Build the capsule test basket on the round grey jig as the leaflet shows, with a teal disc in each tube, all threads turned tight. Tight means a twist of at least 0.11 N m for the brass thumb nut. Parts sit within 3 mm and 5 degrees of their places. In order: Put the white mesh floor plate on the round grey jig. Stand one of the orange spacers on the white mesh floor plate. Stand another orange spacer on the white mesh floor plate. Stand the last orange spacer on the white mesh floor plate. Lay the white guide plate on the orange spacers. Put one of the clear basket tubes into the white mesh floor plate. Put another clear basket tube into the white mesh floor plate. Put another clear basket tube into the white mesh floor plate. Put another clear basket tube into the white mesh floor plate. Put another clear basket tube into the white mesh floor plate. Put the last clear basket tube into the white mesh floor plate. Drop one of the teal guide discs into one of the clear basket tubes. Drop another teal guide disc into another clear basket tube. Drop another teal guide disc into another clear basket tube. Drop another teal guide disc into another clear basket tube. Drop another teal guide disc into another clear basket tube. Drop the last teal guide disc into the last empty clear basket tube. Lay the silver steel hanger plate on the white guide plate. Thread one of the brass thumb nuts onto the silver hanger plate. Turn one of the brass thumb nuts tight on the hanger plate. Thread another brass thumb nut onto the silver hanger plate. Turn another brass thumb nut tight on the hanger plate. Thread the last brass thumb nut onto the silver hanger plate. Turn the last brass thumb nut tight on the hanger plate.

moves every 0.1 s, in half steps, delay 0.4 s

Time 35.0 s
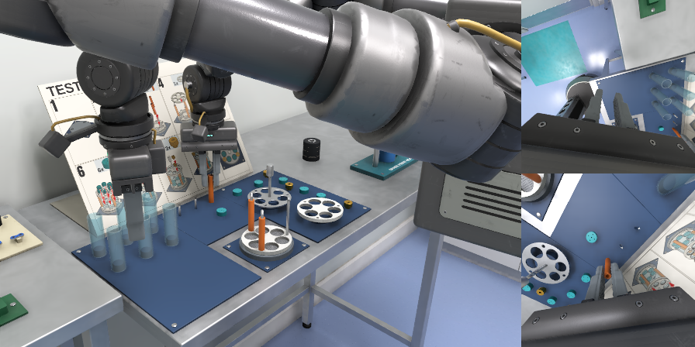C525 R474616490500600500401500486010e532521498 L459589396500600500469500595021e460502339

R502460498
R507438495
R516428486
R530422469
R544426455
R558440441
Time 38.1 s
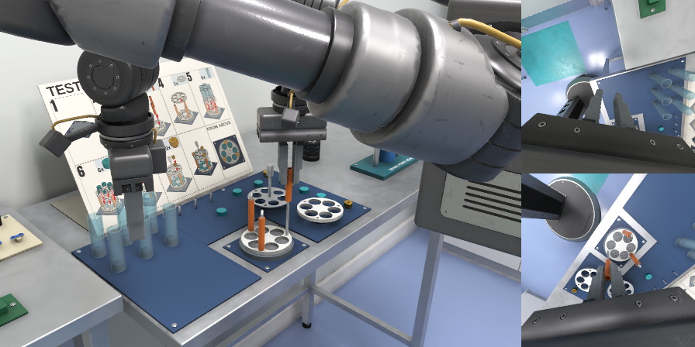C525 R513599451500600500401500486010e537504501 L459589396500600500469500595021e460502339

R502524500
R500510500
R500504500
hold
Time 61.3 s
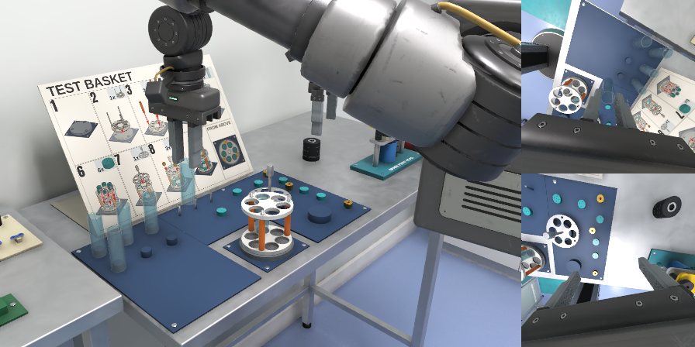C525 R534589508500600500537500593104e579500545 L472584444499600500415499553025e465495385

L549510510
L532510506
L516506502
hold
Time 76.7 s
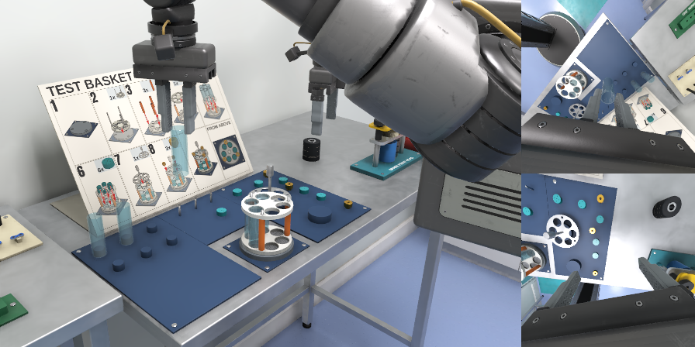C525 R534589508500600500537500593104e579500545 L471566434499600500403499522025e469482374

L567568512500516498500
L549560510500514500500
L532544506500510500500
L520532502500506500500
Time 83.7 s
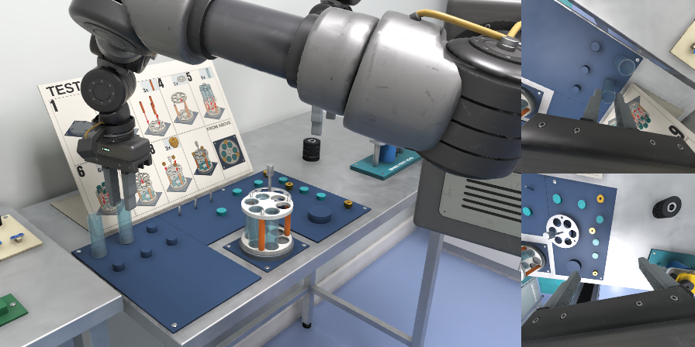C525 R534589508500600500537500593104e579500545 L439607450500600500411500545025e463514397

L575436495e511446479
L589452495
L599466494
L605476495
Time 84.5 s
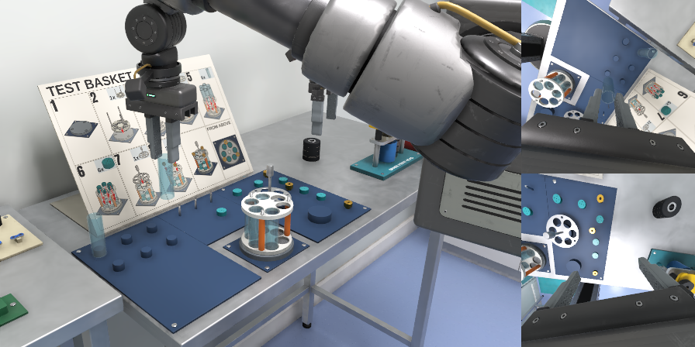C525 R534589508500600499537500593104e579500545 L462584449499600500411499545025e466497390

L611508496
L609514495
L593514497
L575514497e520500537
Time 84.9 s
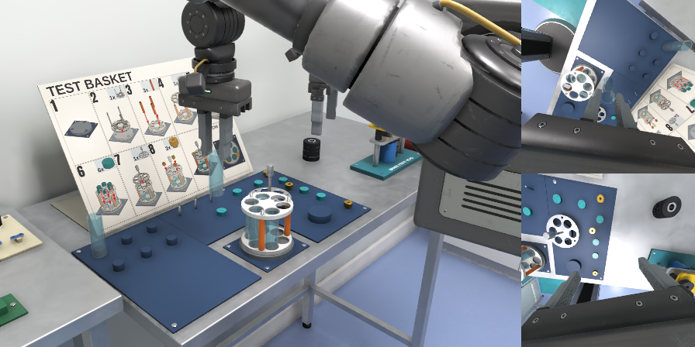C525 R534589508500600499537500593104e579500545 L487582447499600500411499545025e468493392

L553512496
L535508496
L516504498
hold
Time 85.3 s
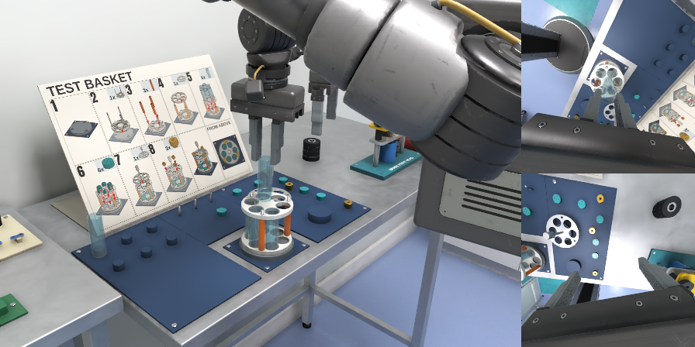C525 R534589508500600499537500593104e579500545 L504584447499600500411499545025e471494398

L500500500
hold
hold
L500502500
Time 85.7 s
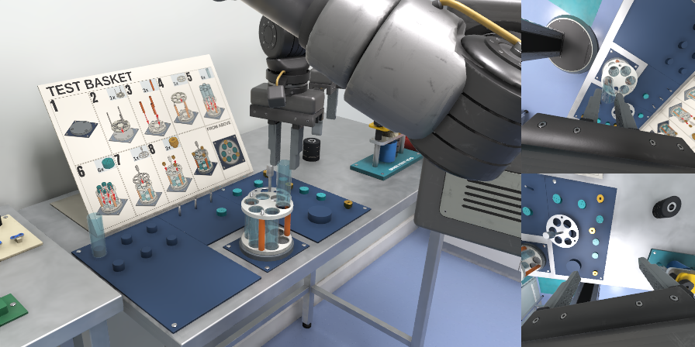C525 R534589508500600500537500593104e579500545 L510586446500600500411500545025e474494403

L500508502
L500514502
L500520500
L500536500
L500556500
L500566500
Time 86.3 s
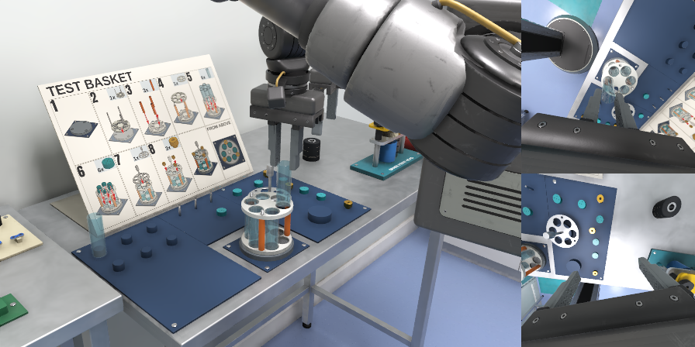C525 R534589508500600500537500593104e579500545 L510587447500600500411500545025e474494403

L500564500
L500550500
L500532498500500500500
L500514498
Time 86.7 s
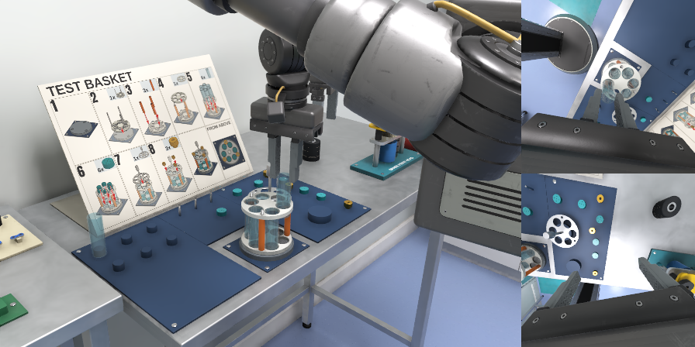C525 R534589508500600500537500593104e579500545 L510595447500600500411500545025e472503407

hold
hold
L500500500500500500510
L500500500500500500509
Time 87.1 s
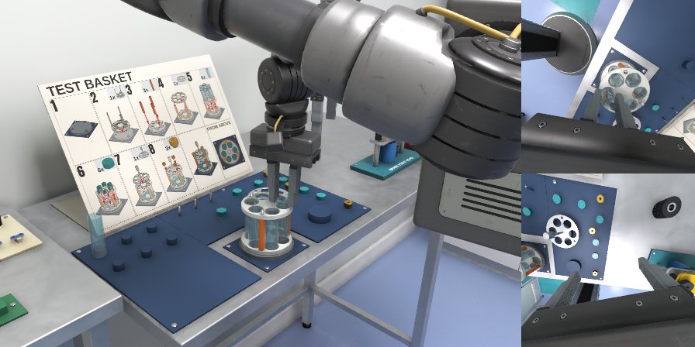C525 R534589508500600500537500593104e579500545 L510604447500600500411500545025e471508408

hold
hold
L500496500
L498482500
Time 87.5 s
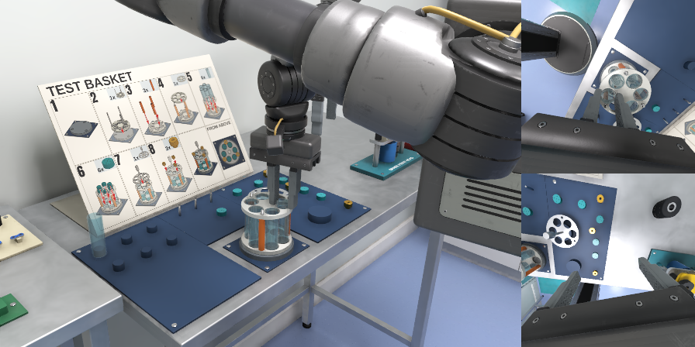C525 R534589508500600500537500593104e579500545 L510605447500600500411500545035e471509408

L492468499e502468486
L476460497
L458460495500502500500
L436464494
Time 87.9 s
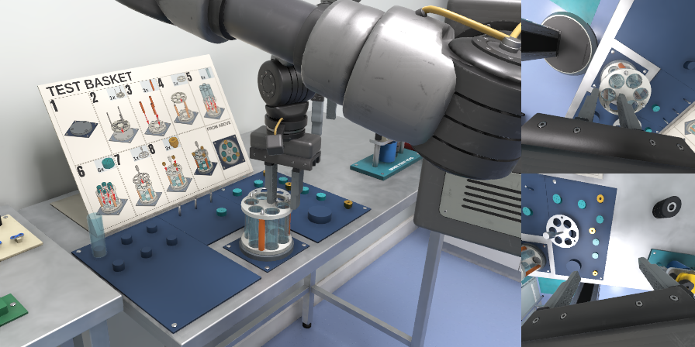C525 R534589508500600500537500593104e579500545 L510604447500600500411500545034e471509408

L416472492500502500503
L401486490500504500500
L390498490500504500500
L386504490500504500500e478506453
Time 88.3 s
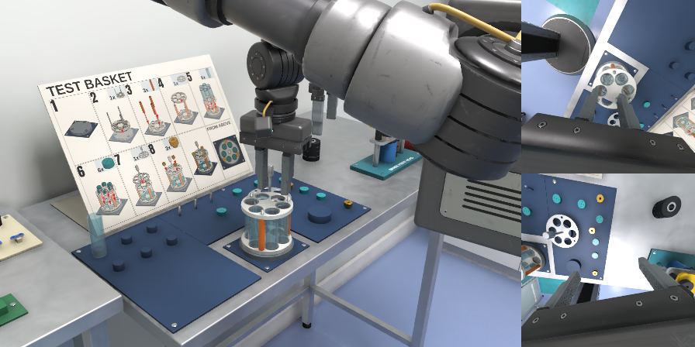C525 R534589508500600500537500593104e579500545 L503596446500600500411500546034e469502401

L386508490e483504462
L386510490500504502500
L384514490
L386516490500504502500
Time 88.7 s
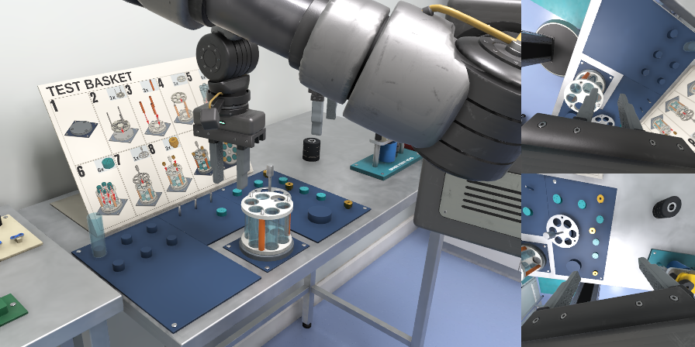C525 R534589508500600500537500593104e579500545 L482594444501600500412501548037e464502390

L388518490500504500503
L388522490
L392524491500502502500
L408524493500502502500
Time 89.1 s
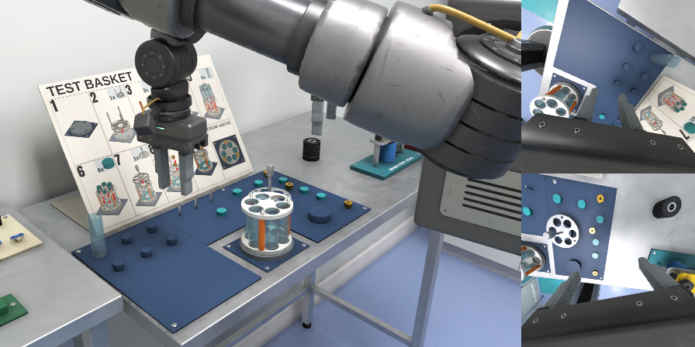C525 R534589508500600500537500593104e579500545 L462596442500600500413501550037e462503386

L426520495
L448514496502502502500
L468510498
L484506498
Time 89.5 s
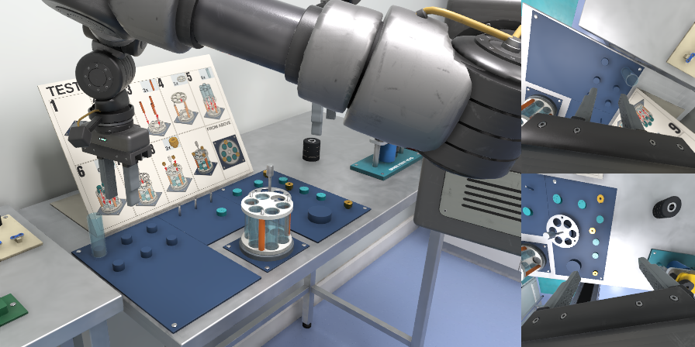C525 R534589508500600500537500593104e579500545 L440601440501600499414501552040e460508386

hold
hold
hold
hold
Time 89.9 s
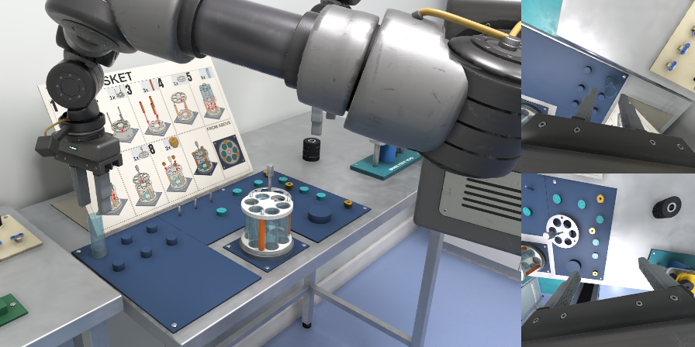C525 R534589508500600500537500593104e579500545 L430604439500600500415500553040e460512389

L500510500
L500522502
L500526502
L500522502
L500512500
hold
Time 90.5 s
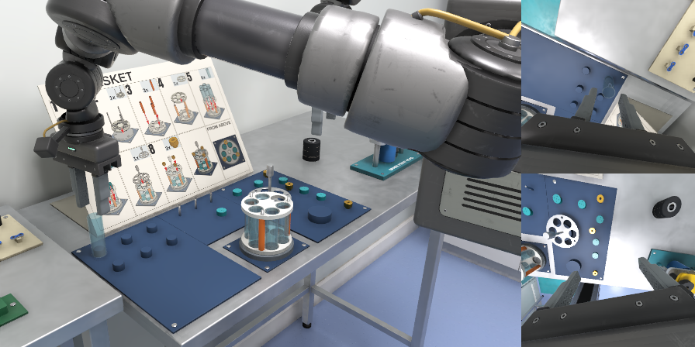C525 R534589508500600500537500593104e579500545 L430605439500600500415500553040e460514389

L500500498
L500500498500500500481
hold
L500500500
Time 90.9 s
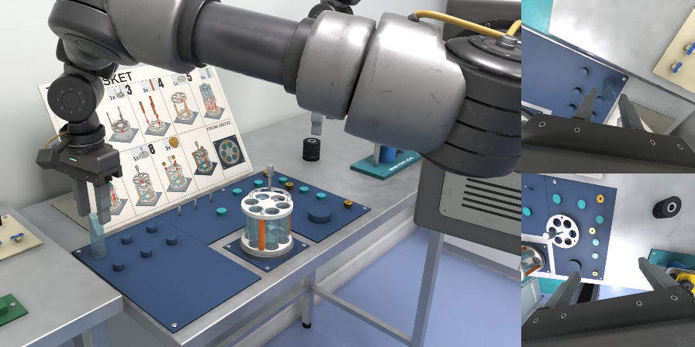C525 R534589508500600500537500593104e579500545 L430609439500600500415500553040e460516390

hold
hold
hold
L500482500
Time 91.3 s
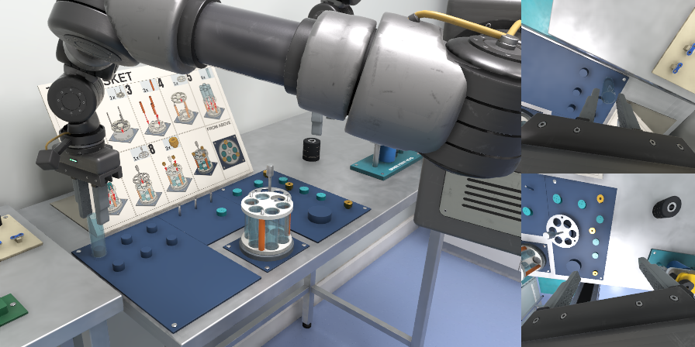C525 R534589508500600500537500593104e579500545 L430609439500600500415500553025e460516390

L502462500500502500500
L508442501500506500500
L520430502500510500500
L535422506498514500500
L553422511498520500500
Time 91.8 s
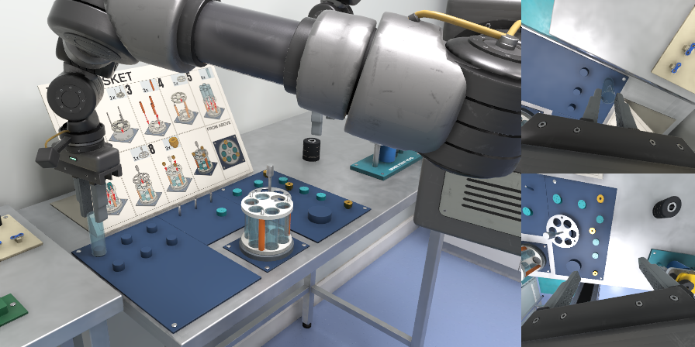C525 R534589508500600500537500593104e579500545 L430606439500600500415500553025e460514389

L571432513500526500500
L585444513500530498500e516446484
L595456516500530498500e519452494
L603466517500532498500
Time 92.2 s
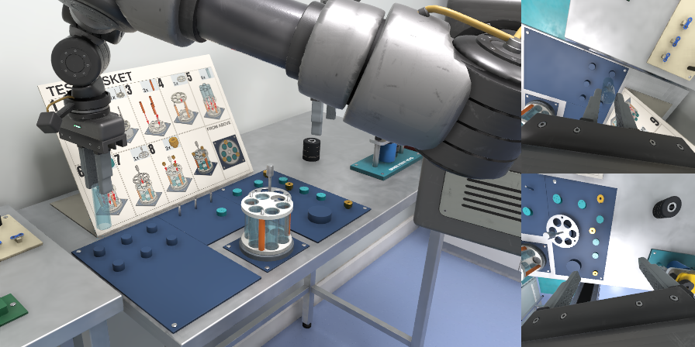C525 R534589508500600500537500593104e579500545 L436591441500600500421500561025e462504387

L608474519500532500500
L608482519500532500500
L608488519498532498500
L608492519498530498500
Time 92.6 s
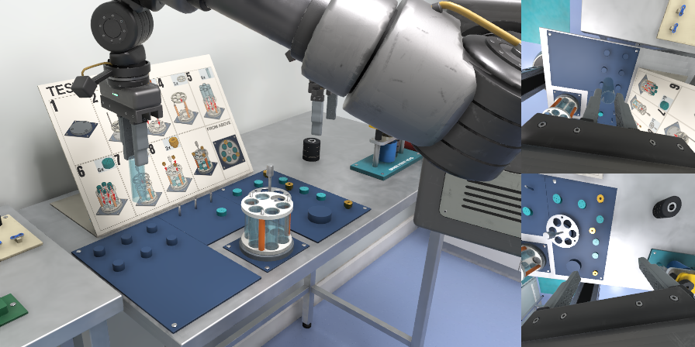C525 R534589508500600500537500593104e579500545 L454581444500600500435500576025e465494385

L611498518500530498500
L609506518500532498500e523488539
L607516517500532498500
L600524519500530500500
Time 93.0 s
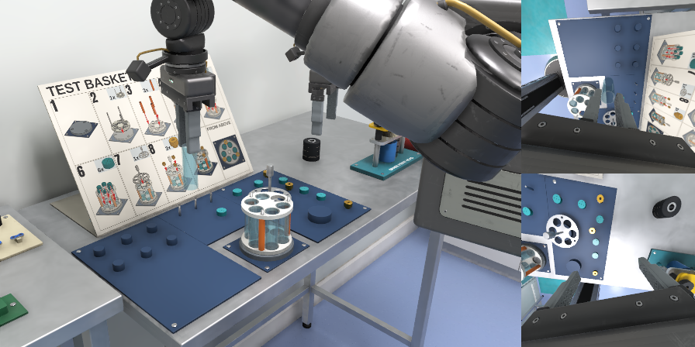C525 R534589508500600500537500593104e579500545 L476578448500600500454500589025e469490389

L587528515500526500500
L569526513500522498500
L545520508500516498500
L530514504500510500500
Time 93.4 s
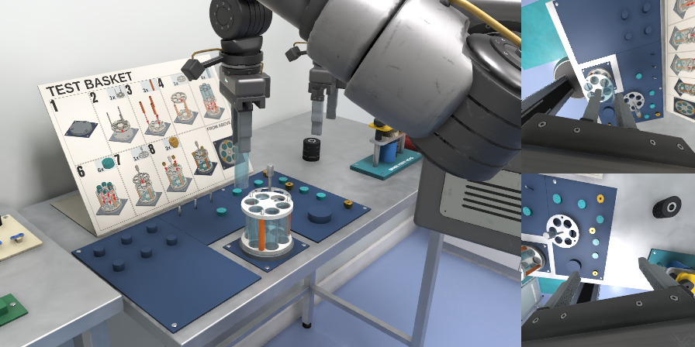C525 R534589508500600500537500593104e579500545 L495580451500600500471500596025e473488396

L514508502
L506504501
hold
hold
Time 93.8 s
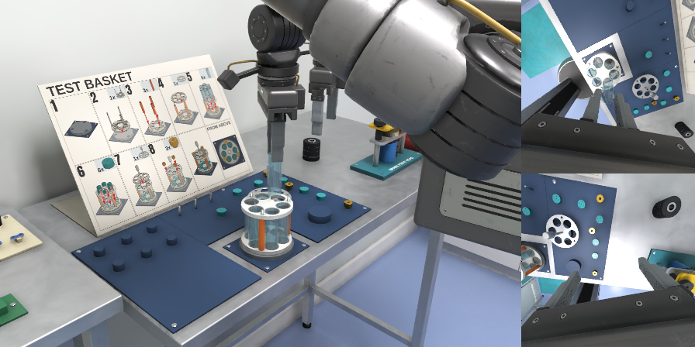C525 R534589508500600500537500593104e579500545 L508585453500600500486500599025e477491406

hold
L498500500
L498504500498500500500
L500508500
L500512500
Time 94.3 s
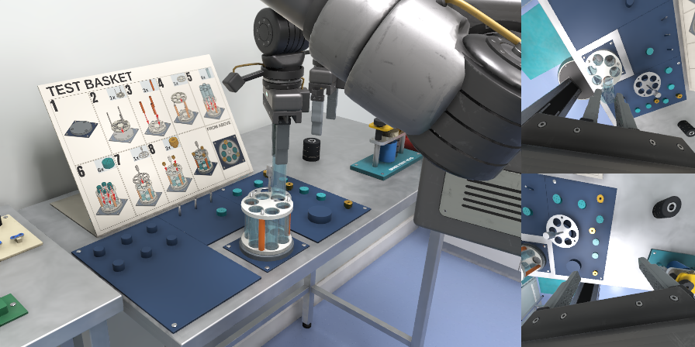C525 R534589508500600500537500593104e579500545 L508586453500600500486500599025e477492406

L500522500
L500534500
L500546500
L500554500
L500556500e494536515
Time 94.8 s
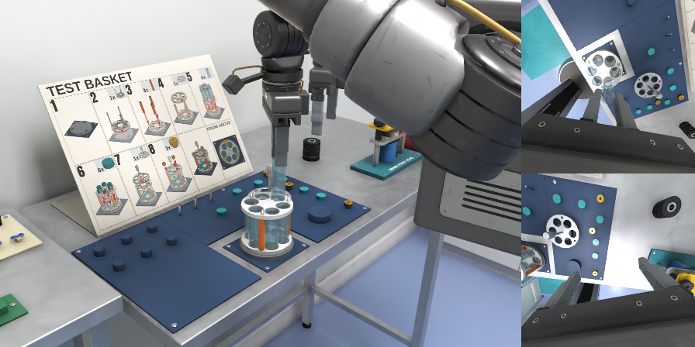C525 R534589508500600500537500593104e579500545 L508588453500600499486501599025e477493408

L500552500
L500538500
L500524498
hold
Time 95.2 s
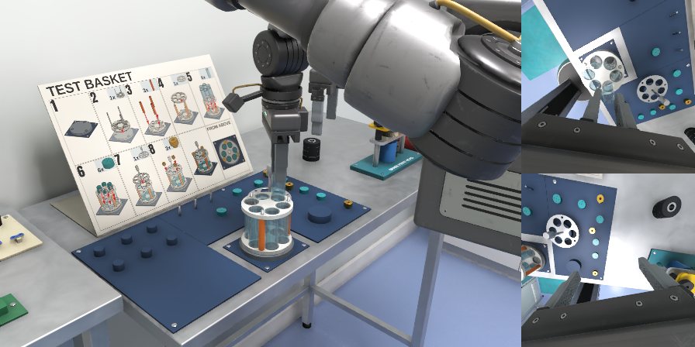C525 R534589508500600500537500593104e579500545 L508597453500600499486501599025e476501411

hold
hold
L502500500500500500510
L502500500500500500509
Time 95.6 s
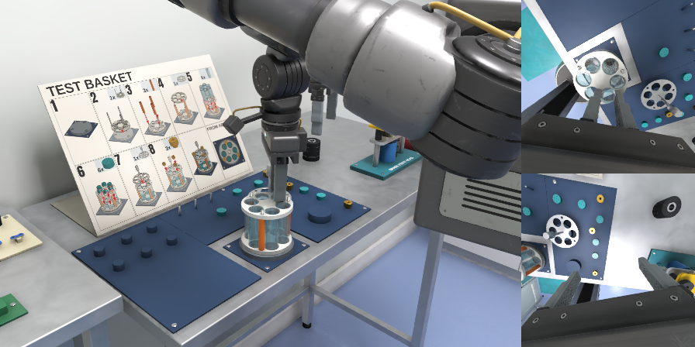C525 R534589508500600500537500593104e579500545 L508605453500600499486501599025e475505412

hold
hold
L500496500
R505498509 L498482500
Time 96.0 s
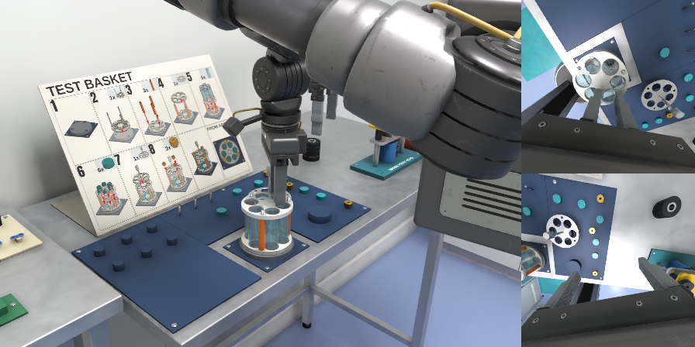C525 R534589508500600500537500593104e579500545 L508605453500600499486501599033e475505412

R510498515 L496464503
R514500520e519494506 L484458512
R514500518e519494506 L473464525
R512500516 L455480537
R508500513 L444498547
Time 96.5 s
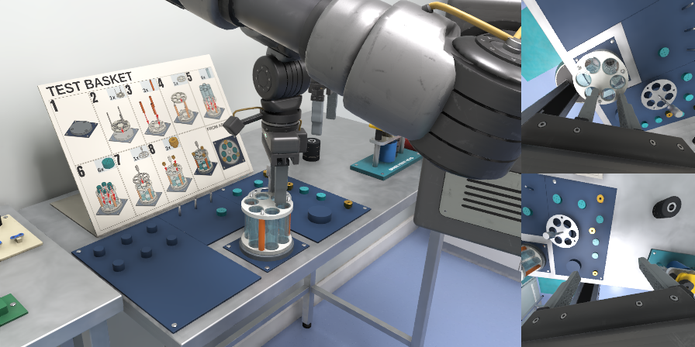C525 R535589509500600500537500593104e580500546 L508603453500600499486501599034e475503411

R505500509 L435528556
R501500504 L430552560e506542531
L433574556502500500500e508554535
L439582551
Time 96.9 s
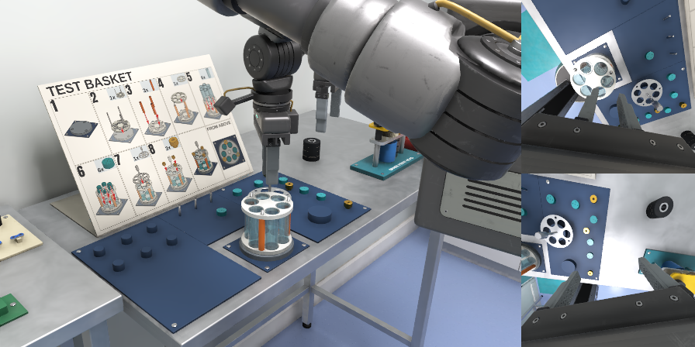C525 R537589513500600499537501593104e584499547 L502596459500600499486501599034e476500411

L453578540
L464566532
L475548521
L484532512
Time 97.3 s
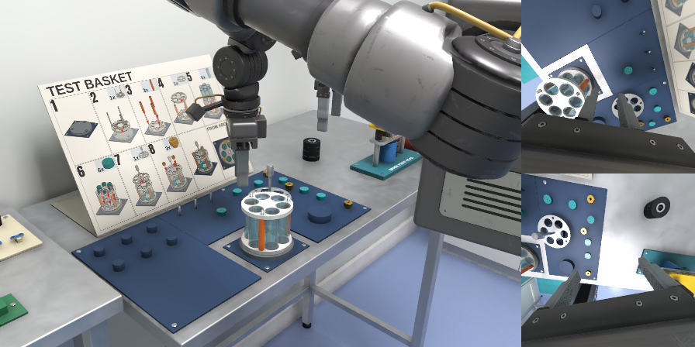C525 R538589514500600500537500593104e584499547 L488608470501600499486501599034e478511418

L493516507
hold
L500500500
hold
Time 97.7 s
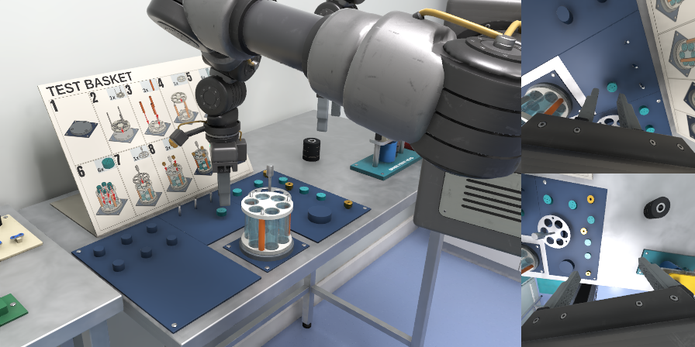C525 R538589514500600500537500593104e584499547 L481619476501600499486501599034e479520422

hold
L500510500
L500522500
L500526500
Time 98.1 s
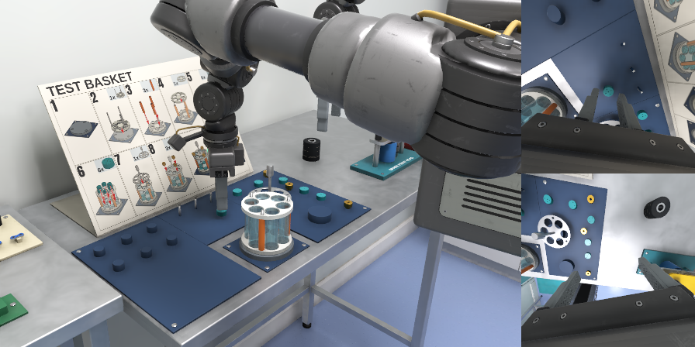C525 R538589514500600500537500593104e584499547 L481621477500600499486501599034e480520423

L500522500
hold
L500504500
hold
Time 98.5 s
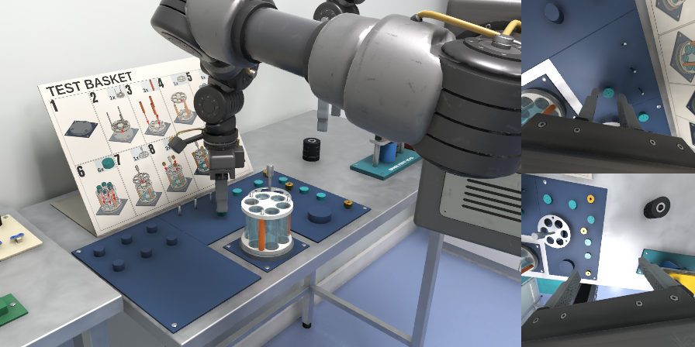C525 R538589514500600500537500593104e584499547 L481623477500600499486501599034e480523423

L500500500502500500482
hold
L500500500500500500500
hold
hold
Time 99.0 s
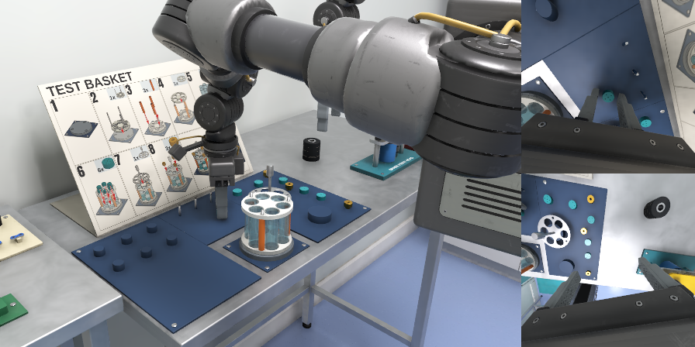C525 R538589514500600500537500593104e584499547 L481626477500600500486501599034e480524424

hold
hold
hold
L500482498
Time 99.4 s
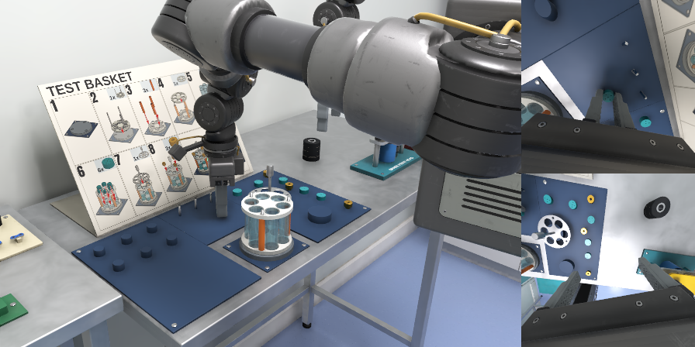C525 R538589514500600500537500593104e584499547 L481626477500600500486500599020e480524423

L502462496
L507438491
L514424484
L523412475
L532408466e494424467
L544418455e493426461
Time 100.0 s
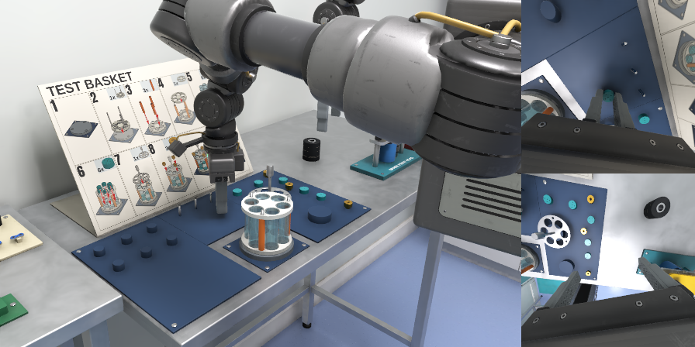C525 R538589514500600499537500593104e584499547 L481622477500600500486500599020e479522423

L551434446
L556464440
L554492440
L547516449
